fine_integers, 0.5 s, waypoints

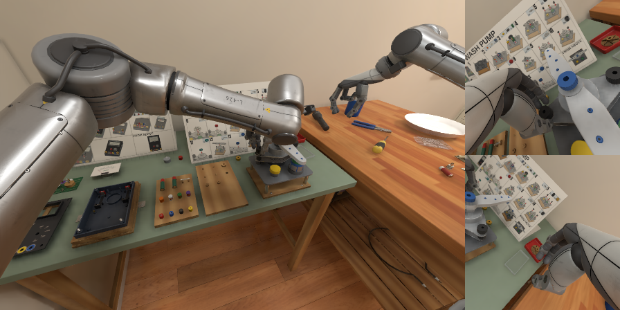R 656 -492 222, 0 0 -100, 88 47 0, 29, tips 15 28 134, 25 73 136, 7 73 135, -11 43 71. L 612 -186 132, 0 0 -100, -98 -21 0, 28, tips 15 -29 134, 26 -73 135, 7 -73 135, -11 -43 71. Base. Camera 143 -17 460, 80 -13 -59, -16 -99 0
65579,-49244,22182,-16162,-26922,28,2911,1487,2798,13387,2533,7312,13554,695,7346,13493,-1052,4346,7086,61217,-18637,13181,24432,-19726,90,2832,1497,-2873,13416,2564,-7320,13541,696,-7330,13538,-1073,-4344,7116,0,0,0

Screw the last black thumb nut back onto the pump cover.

65488,-49296,22231,-16169,-26919,7,2904,1463,2863,13382,2531,7307,13556,693,7438,13494,-1055,4344,7062,61152,-18910,13225,28081,-14242,-5,1782,1584,-3413,13442,2564,-6819,13541,695,-6831,13538,-1074,-4342,7026,-9,-9,-1
